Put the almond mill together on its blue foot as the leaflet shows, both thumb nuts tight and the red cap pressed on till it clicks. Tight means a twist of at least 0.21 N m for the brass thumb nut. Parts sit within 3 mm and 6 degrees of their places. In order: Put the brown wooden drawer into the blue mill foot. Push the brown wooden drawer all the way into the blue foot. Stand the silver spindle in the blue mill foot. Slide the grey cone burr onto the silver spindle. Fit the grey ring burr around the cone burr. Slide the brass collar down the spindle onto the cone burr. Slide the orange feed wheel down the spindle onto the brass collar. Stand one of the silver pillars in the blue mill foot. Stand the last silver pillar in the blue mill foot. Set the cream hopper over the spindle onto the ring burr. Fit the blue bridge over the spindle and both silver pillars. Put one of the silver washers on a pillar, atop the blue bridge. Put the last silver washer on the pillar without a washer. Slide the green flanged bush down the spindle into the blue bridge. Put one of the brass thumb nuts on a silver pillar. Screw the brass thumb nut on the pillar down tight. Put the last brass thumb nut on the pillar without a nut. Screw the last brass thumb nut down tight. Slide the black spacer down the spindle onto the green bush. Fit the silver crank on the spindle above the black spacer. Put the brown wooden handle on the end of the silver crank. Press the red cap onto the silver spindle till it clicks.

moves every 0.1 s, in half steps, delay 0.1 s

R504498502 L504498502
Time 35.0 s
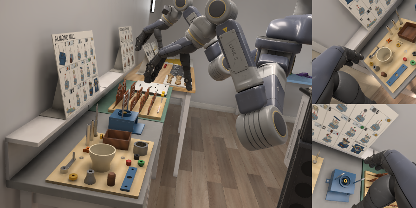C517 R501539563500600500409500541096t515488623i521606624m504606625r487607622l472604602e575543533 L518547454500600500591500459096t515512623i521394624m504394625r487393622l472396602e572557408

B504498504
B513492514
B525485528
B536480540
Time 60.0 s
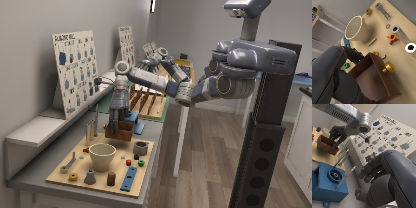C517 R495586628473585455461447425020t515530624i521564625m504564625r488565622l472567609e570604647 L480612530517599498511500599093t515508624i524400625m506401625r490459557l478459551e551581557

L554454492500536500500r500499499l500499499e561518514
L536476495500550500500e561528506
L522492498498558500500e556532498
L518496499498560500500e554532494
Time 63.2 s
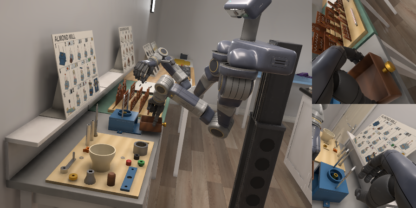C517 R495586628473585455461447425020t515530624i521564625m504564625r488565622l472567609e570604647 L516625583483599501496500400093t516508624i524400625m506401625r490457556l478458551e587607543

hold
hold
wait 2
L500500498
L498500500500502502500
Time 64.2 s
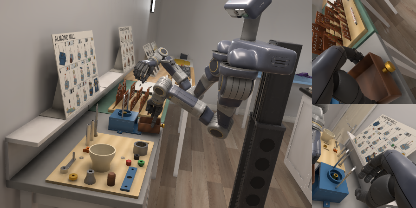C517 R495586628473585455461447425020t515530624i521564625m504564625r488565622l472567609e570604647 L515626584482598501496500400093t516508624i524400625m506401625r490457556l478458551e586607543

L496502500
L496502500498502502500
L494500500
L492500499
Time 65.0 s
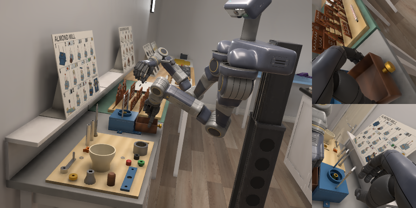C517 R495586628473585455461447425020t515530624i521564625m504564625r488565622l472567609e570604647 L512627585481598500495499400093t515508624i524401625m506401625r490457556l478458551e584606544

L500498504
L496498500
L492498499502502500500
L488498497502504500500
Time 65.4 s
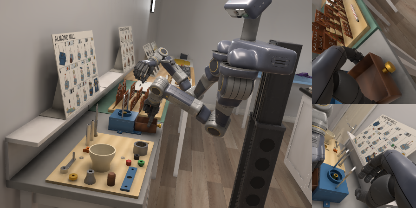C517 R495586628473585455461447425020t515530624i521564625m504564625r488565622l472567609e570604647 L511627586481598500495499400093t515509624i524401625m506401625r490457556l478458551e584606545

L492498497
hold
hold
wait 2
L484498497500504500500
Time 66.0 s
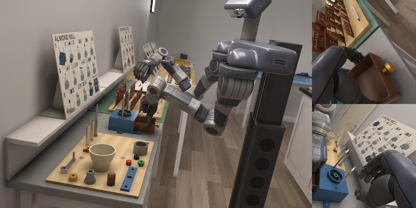C517 R495586628473585455461447425020t515530624i521564625m504564625r488565622l472567609e570604647 L509627586481598501493500400093t515509624i524401625m506401625r490457556l478458551e582605545

L464498497500506500500
L458498497500506502500e459480519
L464498499500506502500
L480498497
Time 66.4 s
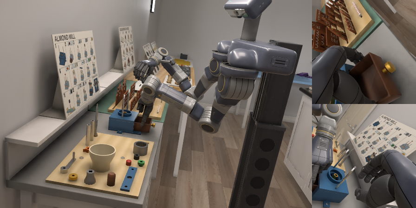C517 R495586628473585455461447425020t515530624i521564625m504564625r488565622l472567609e570604647 L501627586481598502489500401093t515509624i524401625m506401625r490457556l478458551e574602548

Lt501477503
hold
hold
Lt501483503i499511502m500509501
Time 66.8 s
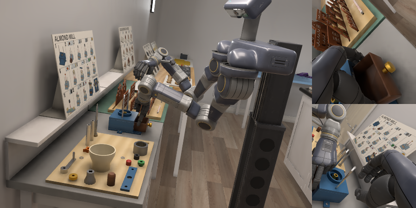C517 R495586628473585455461447425020t515530624i521564625m504564625r488565622l472567609e570604647 L500627586481598502488500401093t515509624i524401625m506401625r490457556l478458551e573602549

Lt500494501i500504500m500503500
Lt500501500i500499500m500499500
Lt500502500i500498500m500498500
Lt500502500i500499501m500496500
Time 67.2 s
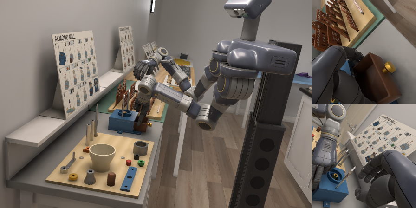C517 R495586628473585455461447425020t515530624i521564625m504564625r488565622l472567609e570604647 L500627586481598502489500401096t515511623i524399625m506400625r490457556l478458551e573602549

Lt500502499i500499501m500496500
Li500497500m500495500r500501502l500502503
Lt500499500i500496499r500502506
Li500496499r500501504l501502506
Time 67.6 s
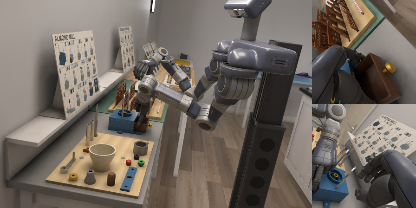C517 R495586628473585455461447425020t515530624i521564625m504564625r488565622l472567609e570604647 L500627586481598502488500401096t515514622i524396625m506395626r490458557l478459552e573602549

Li500498500l500500504
Lr500500502l500500502
Ll500500502
Lr500500502
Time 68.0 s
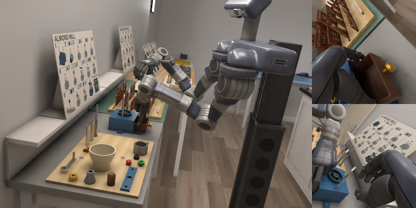C517 R495586628473585455461447425020t515530624i521564625m504564625r488565622l472567609e570604647 L500627586481598502489500401096t515513622i524395624m506394626r490459562l478460557e573602549

Lr500500502
Lt500499501i500499500r500500502l501500501
Lr500500502
Lt500498500l500500501
Lt500499500r500501501l500501501
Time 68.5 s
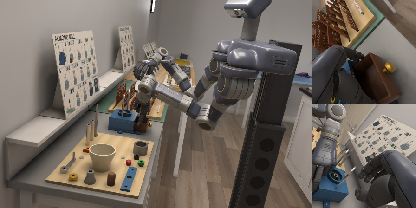C517 R495586628473585455461447425020t515530624i521564625m504564625r488565622l472567609e570604647 L500627586481598502489500401096t515512623i524394624m506394626r490459565l479460559e573602549

L502496498r500501501
L502486498t500499500
L502474498
L502472498t500501500
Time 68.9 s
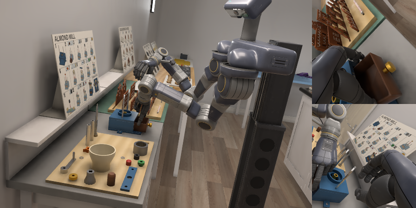C517 R495586628473585455461447425020t515530624i521564625m504564625r488565622l472567609e570604647 L500625586480598502488500401096t515512623i524394624m506394626r490460566l479461560e573601549

L502474498
hold
hold
hold
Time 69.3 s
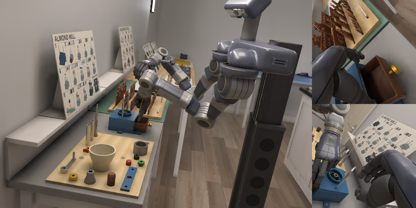C517 R495586628473585455461447425020t515530624i521564625m504564625r488565622l472567609e570604647 L500621586480598502489500401096t515512623i524394624m506394626r490460566l479461560e572600550

L512498497506484498500t500493502i500507501m500504500
L522496494512466495500t500485502i500515501m500512500
L528496494516456495500i500514501e563512489
L531496492518448497500t500491500i500511500m500511500e575512485
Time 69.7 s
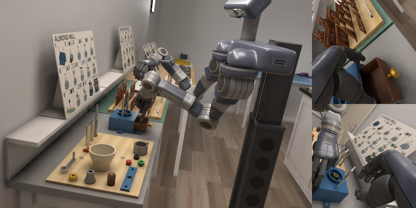C517 R495586628473585455461447425020t515530624i521564625m504564625r488565622l472567609e570604647 L503621586482598505506506400085t515503625i524406626m506402626r490460566l479461560e581602549

L533496492518446499500t500496500i500511500m500511500e584518474
L533496492518448499500i500511500m500512500e582516464
L526496494514458501500t500498498i500511500m500512500e568510467
L520498495510468501500t500492499i500512500m500512500e550510468
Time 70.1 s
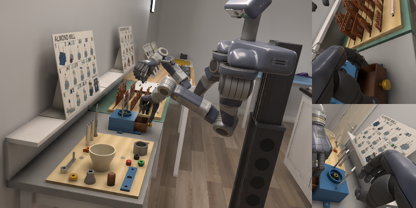C517 R495586628473585455461447425020t515530624i521564625m504564625r488565622l472567609e570604647 L509620585481598511543518412064t515496625i524420626m506416626r490460566l479461560e598605542

L518498495508472501500t500490500i500513500m500512500e520538442
L516498497508472503500t500489500i500513500m500513500e476578393
L520498495510466503500t500489500m500513500e446586364
L528500494512462503500t500489500i500507500m500508500e445562376
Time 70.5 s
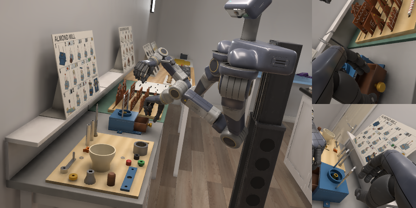C517 R495586628473585455461447425020t515530624i521564625m504564625r488565622l472567609e570604647 L513620584476596512561525425036t515485625i524436626m506432626r490460566l479461560e595619521

L532500496515456507500t500489500m500506500e455536405
L534500498515450509500t500488500e467520434
L536498497515448511500t500496499i500502499m500502499e477510466
L536498495515446511500t501494498i499504498m500505498r500500499l500500499e487504493
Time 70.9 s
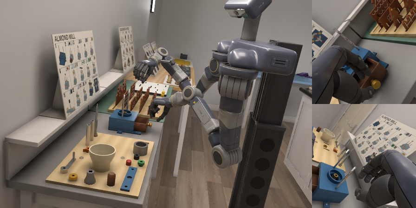C517 R495586628473585455461447425020t515530624i521564625m504564625r488565622l472567609e570604647 L519619583466593512581536453016t515471625i524441626m506440626r490460566l479461560e587624505

L532498496513448513500t500496500i500499500m500501500r499500500l501500500e493500513
L526496496509458511500t500493499i500502500m500503499r500500499l500500499e498496522
L518496497507470508500t501487496i499505498m499505497r500500497l501499498e502496522
Lt500500501i500499500m500498500r500500501l500500501
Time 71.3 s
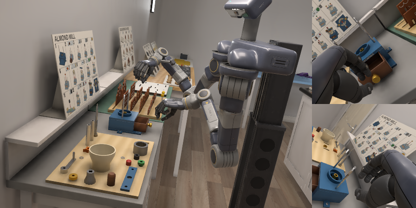C517 R495586628473585455461447425020t515530624i521564625m504564625r488565622l472567609e570604647 L525619583454589507587546486007t515465623i523443625m506443624r490460565l479461559e586624508

L504500498500496500500l500500501
L502500498r500500502
Lm500499501
L496508498
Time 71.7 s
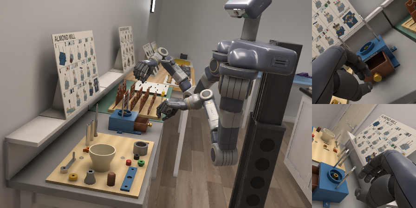C517 R495586628473585455461447425020t515530624i521564625m504564625r488565622l472567609e570604647 L525619582453588506588547490010t515466625i523441625m506441625r490460566l479461559e586624508

L482528499e483504489
L478544500e475506482
L488554499e478504476
L492548499e485502481
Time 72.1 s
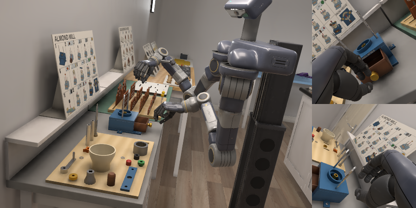C517 R495586628473585455461447425020t515530624i521564625m504564625r488565622l472567609e570604647 L522626583453588505588547490011t515466625i523441625m506441625r490460566l479461559e582625505

L478528500
L464510503
L454502503
L452500503
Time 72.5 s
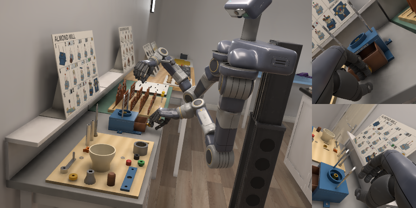C517 R495586628473585455461447425020t515530624i521564625m504564625r488565622l472567609e570604647 L516632584454588505588547490011t515466625i523441625m506441625r490460566l479461559e581624505

L452498503
L460498503
L470498502
L480498501
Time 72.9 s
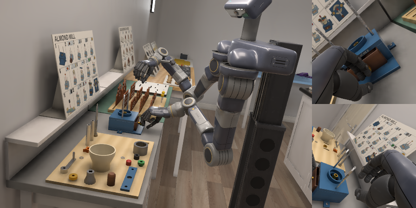C517 R495586628473585455461447425020t515530624i521564625m504564625r488565622l472567609e570604647 L506632584454588505588547490010t515466625i523442625m506442625r490460566l479461559e580624509

Lm501498501
L506492496500502500500
L523480486500504494500
L530462472499508484500
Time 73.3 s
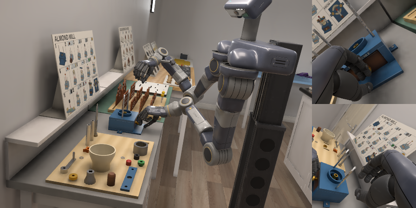C517 R495586628473585455461447425020t515530624i521564625m504564625r488565622l472567609e570604647 L505630584454589506588546489011t515466625i523441625m507440626r490460566l479461559e580624508

L525438454496516472500
L516430449494522468500m499500500
L513438457494520472500
L510458469495514480500
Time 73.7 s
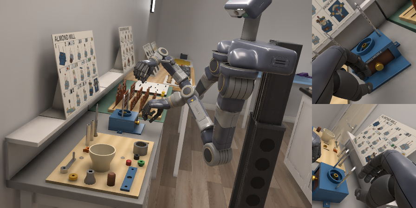C517 R495586627473585455461447425020t515530624i521564625m504564625r488565622l472567609e570604647 L510618575473596507593528476011t515466625i523441625m506440626r490460566l479461559e579623511

L507480485
hold
L502498498
hold
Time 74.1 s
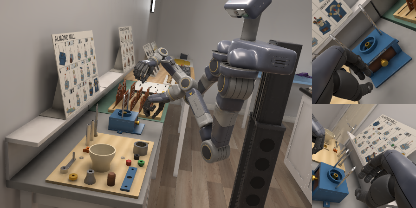C517 R495586628473585455461447425020t515530624i521564625m504564625r488565622l472567609e570604647 L511614573479598506593521472011t515466625i523441625m506440626r490460566l479461559e578623514

hold
L500498500502500498500
L500492504504500498500
L498486506508498499500
L497480508512498499500e489496511
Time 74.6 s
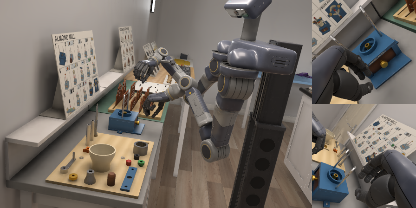C517 R495586628473585455461447425020t515530624i521564625m504564625r488565622l472567609e570604647 L511613574481598509594521473011t515466625i523441625m506440626r490460566l479461559e578622515

L495474512514498497500e479496514
L493468515516498497500e475494516
L491462515520498497500e471492516
L489456515522498496500e465492517
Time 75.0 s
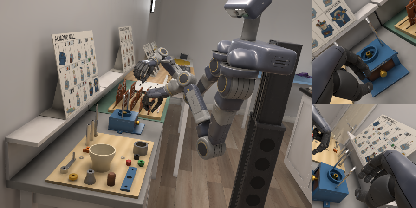C517 R495586628473585455461447425020t515530624i521564625m504564625r488565622l472567609e570604647 L509607577483597519595522476011t515466625i523441625m506440626r490460566l479461559e574621518

L485450515522498498500e459490515
L483446511522498500500e453488511
L482442507522500500500e448486508
L482440505520500501500e442484504
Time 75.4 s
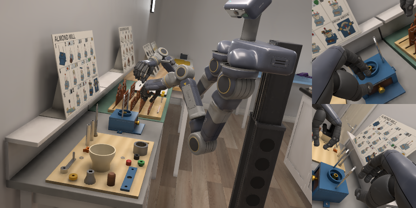C517 R495586628473585455461447425020t515530624i521564625m504564625r488565622l472567609e570604647 L505594582484592536595524482011t515466625i523441625m506440626r490460566l479461559e563619521

L480440499518500503500e438482496
L479444493516500503500e435480489
L481450489514500503500e432478481
L481456483510500503500e430478471
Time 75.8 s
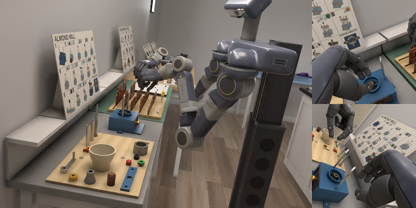C517 R495586628473585455461447425020t515530624i521564625m504564625r488565622l472567609e570604647 L500582582482586547595528485011t515466625i523441625m506440626r490460566l479461559e548614519

L482462477506500504500e431474463
L484472473502498502500e435472455
L484484467498498502500e440472446
L483494461494496500500e444472440
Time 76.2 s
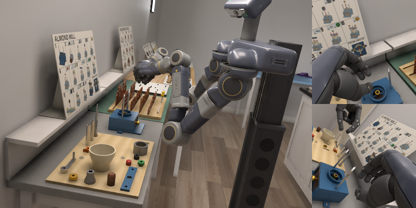C517 R495586628473585455461447425020t515530624i521564625m504564625r488565622l472567609e570604647 L496576576479585548594530487011t515466625i523441625m506440626r490460566l479461559e534609509

L485504457490496499500e449470437
L485512455488494497500e457470435
L486520451488494495500e467470430
L488526447486492495500e475472428
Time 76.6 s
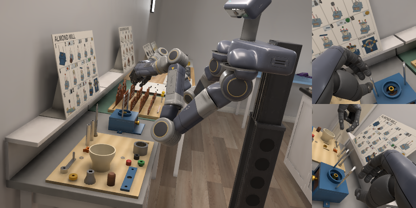C517 R495586628473585455461447425020t515530624i521564625m504564625r488565622l472567609e570604647 L492578568479589541595528488011t515466625i523441625m506440626r490460566l479461559e526604499

L490530445485492493500e481472431
L492532444485492491500e485474435
L494532446485490491500e490474441
L496530450485490491500e494478448
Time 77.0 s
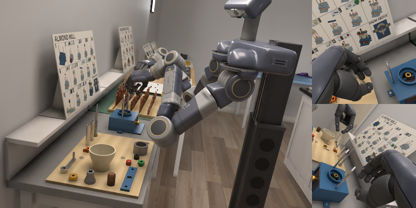C517 R495586628473585455461447425020t515530624i521564625m504564625r488565622l472567609e570604647 L490586554482594528597521492011t515466625i523441625m506440626r490460566l479461559e521597480

L497528454487492493500e499480454
L499524460489492493500e501484460
L502518466492494495500e502486470
L502512476494496496500e500490478
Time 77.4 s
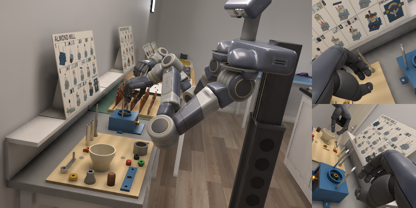C517 R495586628473585455461447425020t515530624i521564625m504564625r488565622l472567609e570604647 L489592545486597519599515496011t515466625i523441625m506440626r490460566l479461559e521593471

L501506486e501494488
L502502494500498498500
hold
hold
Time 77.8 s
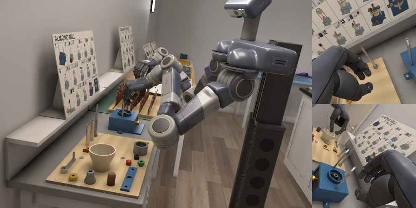C517 R495586628473585455461447425020t515530624i521564625m504564625r488565622l472567609e570604647 L489593544487597518599514498011t515466625i523441625m506440626r490460566l479461559e521593470

hold
hold
Le495490492
Le486466477
Le479444465
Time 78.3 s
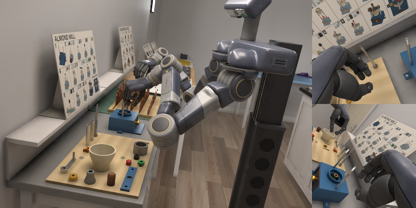C517 R495586628473585455461447425020t515530624i521564625m504564625r488565622l472567609e570604647 L489593544487597518599514498011t515466625i523441625m506440626r490460566l479461559e520589468

Le479432461
Le483428465
L502498498e486426469
Le488422471
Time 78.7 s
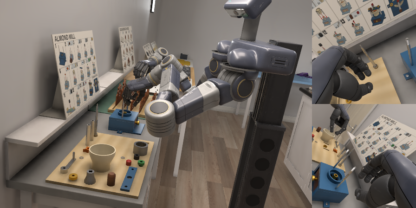C517 R495586627473585455461447425020t515530624i521564625m504564625r488565622l472567609e570604647 L489593544487597518599514498011t515466625i523441625m506440626r490460566l479461559e516573460

Le490418477
Le493414482
Le497418484
Re500498498 L502498498e499416490
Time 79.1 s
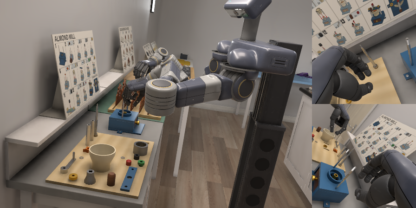C517 R495586627473585455461447425020t515530624i521564625m504564625r488565622l472567609e570604647 L489593544487597518599514498011t515466625i523441625m506440626r490460566l479461559e514555456

Le502438498
hold
hold
hold
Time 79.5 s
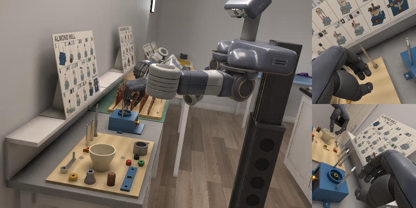C517 R495586628473585455461447425020t515530624i521564625m504564625r488565622l472567609e570604647 L489593544487597518599514498011t515466625i523441625m506440626r490460566l479461559e514547455

hold
Li501499501
Lt499506501i500490502m500505496
Lt499522502i499475503m499516481
Lt500533501i496464500m500517464
Lt501535498i495468497m500509460
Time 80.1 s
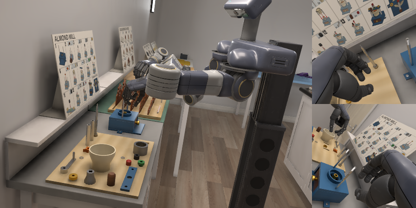C517 R495586627473585455461447425020t515530624i521564625m504564625r488565622l472567609e570604647 L489593544487597518599514498027t514480627i523423628m505453612r490460566l479461559e514547455

Lt501525496i495478495m501500471
Lt500514497i494490497m501499486
Lt500507498m500499495
Li498499500m500500498
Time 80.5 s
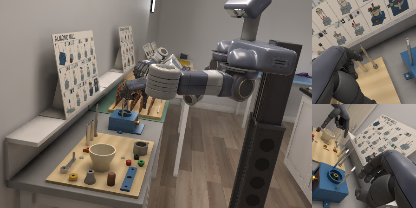C517 R495586627473585455461447425020t515530624i521564625m504564625r488565622l472567609e570604647 L489593544487598518599514498071t515511623i516394624m506457576r490460566l479461559e514547455

hold
L498500498500494500500t500490502i500505502
L482500499502478498500t500483501i500512501e486500523
L468498500506462498500t500485501i500512501e479496538
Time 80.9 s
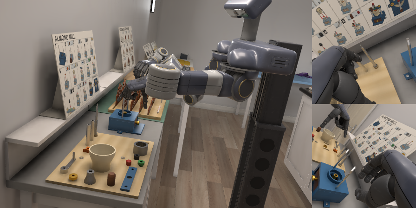C517 R495586627473585455461447425020t515530624i521564625m504564625r488565622l472567609e570604647 L488593543486597518599513502065t515507624i515398625m506457574r490460566l479461559e513547458

L458498501508448497500t500489500i500511500
L452498501510442497500t500488500i500511500
L450498502510440499500t500487500i500512500
L452498499510440499500t500489500i500511500e479508564
